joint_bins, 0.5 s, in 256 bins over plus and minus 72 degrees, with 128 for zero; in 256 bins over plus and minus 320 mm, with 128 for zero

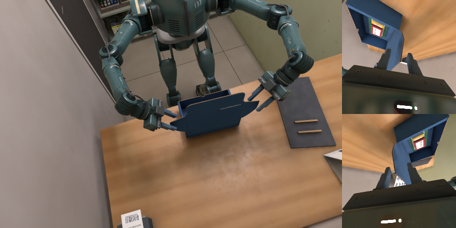R joints 100 31 -90 44 -49 80 -61, 643 -181 192, 14 67 -73, -97 25 4, 44. L joints 99 28 -87 46 -53 78 -57, 648 148 186, 15 -66 -74, 97 25 -3, 44. Torso joints 266. Base. Camera 1050 -170 971, -49 -1 -87, 20 97 -13

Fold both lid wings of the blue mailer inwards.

127 128 128 129 128 126 128 103 127 128 128 129 128 127 129 102 128 128 128 128
